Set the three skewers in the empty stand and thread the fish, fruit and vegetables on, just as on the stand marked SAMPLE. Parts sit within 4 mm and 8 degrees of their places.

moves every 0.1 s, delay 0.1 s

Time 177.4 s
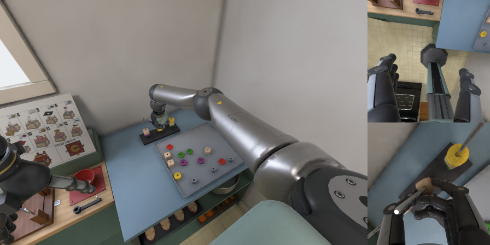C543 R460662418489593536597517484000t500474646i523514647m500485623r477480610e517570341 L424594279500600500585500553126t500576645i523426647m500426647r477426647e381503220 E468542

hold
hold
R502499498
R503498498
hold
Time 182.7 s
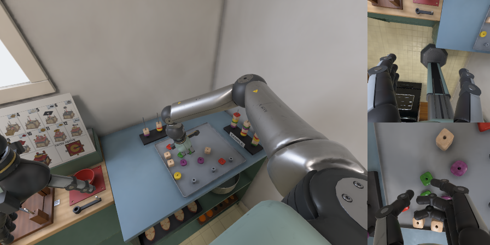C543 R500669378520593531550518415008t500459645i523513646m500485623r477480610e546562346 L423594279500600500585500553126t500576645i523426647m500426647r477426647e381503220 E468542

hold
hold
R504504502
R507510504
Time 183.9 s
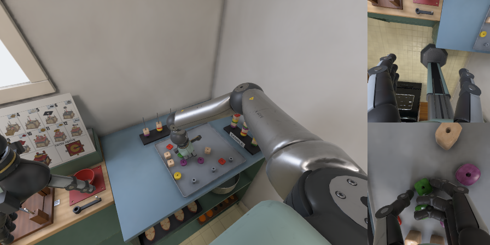C543 R503680381521593531550518415008t500459645i523512646m500485623r477480610e546569346 L423594279500600500585500553126t500576645i523426647m500426647r477426647e381503220 E468542

Ri500502501
Ri500503501
Ri500504502
Ri500505502
R500501499
hold
Ri500503501
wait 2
Rt500506500i500503501
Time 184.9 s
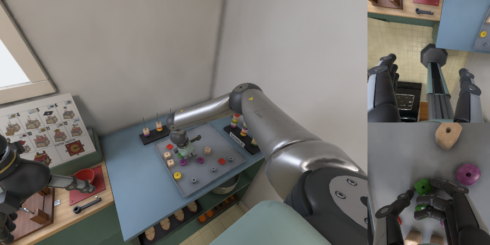C543 R503680381521593531550517415008t500459645i523512646m500485623r477480610e545569346 L423594279500600500585500553126t500576645i523426647m500426647r477426647e381503220 E468542

hold
Rt500506500
Rt500506500i500502501
Rt500505500
Rt500505500
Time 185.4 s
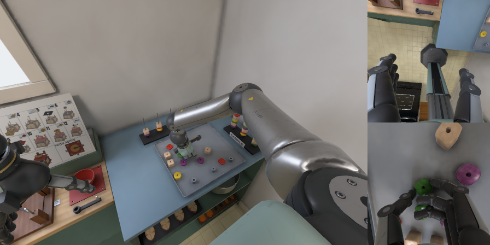C543 R503680381521593532550518415002t500465645i523513646m500485623r477480610e545569346 L423594279500600500585500553126t500576645i523426647m500426647r477426647e381503220 E468542

hold
Rt500502500
hold
Ri500502501
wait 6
R501500498
hold
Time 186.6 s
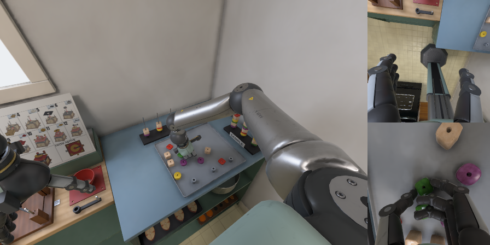C543 R503680381521593532550518415001t500467645i523513646m500485623r477480610e545569346 L423594279500600500585500553126t500576645i523426647m500426647r477426647e381503220 E468542

R501500499
hold
hold
Rt500505500
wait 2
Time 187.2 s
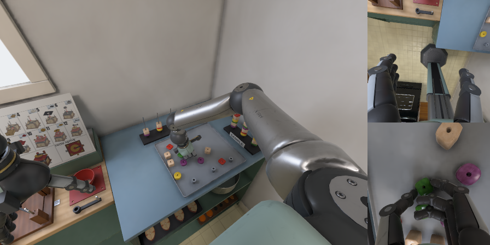C543 R503680381521593532550518415000t500468645i523513646m500485623r477480610e546569346 L423594279500600500585500553126t500576645i523426647m500426647r477426647e381503220 E468542

hold
Rt500502500
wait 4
R501494499
R499487499
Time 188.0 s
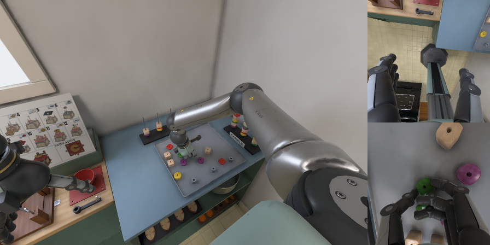C543 R503679381521593531550518415000t500470646i523514647m500485623r477480610e546568346 L423594279500600500585500553126t500576645i523426647m500426647r477426647e381503220 E468542

R491479502500498500500
R482474504500495500500
R471470507500491500500
R465470509500486500500
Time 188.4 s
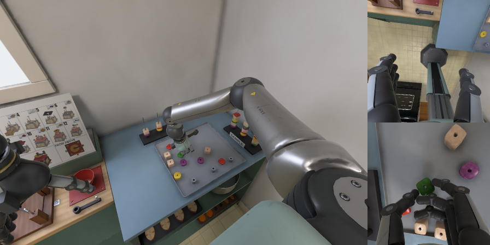C543 R495669383518593533557518419000t500470646i523515647m500485623r477480610e543563346 L423594279500600500585500553126t500576645i523426647m500426647r477426647e381503220 E468542

R464473509500484500500e480483500
R465475509500483500500
R467477509500483500500
R470479508500483500500
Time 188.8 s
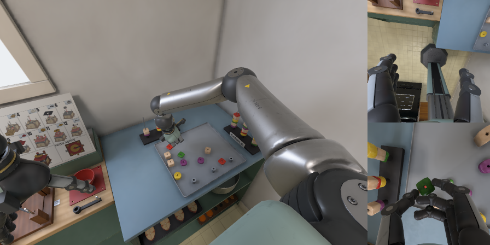C543 R480658388509593536575517436000t500470646i523515647m500485623r477480610e536556346 L423594279500600500585500553126t500576645i523426647m500426647r477426647e381503220 E468542

R470479508500482500500
R470479509500482500500t500502500
R471479509500483501500
R470479509500483501500t500503500i500501500
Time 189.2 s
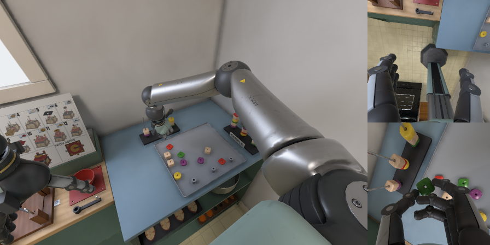C543 R466649392500593537589517459000t500471646i523515647m500485623r477480610e531552345 L423594279500600500585500553126t500576645i523426647m500426647r477426647e381503220 E468542

R468478510500483501500
R467478510500484500500t500503500
R468478509501486500500t500503500
R471480508501488501500t500503500i500500501
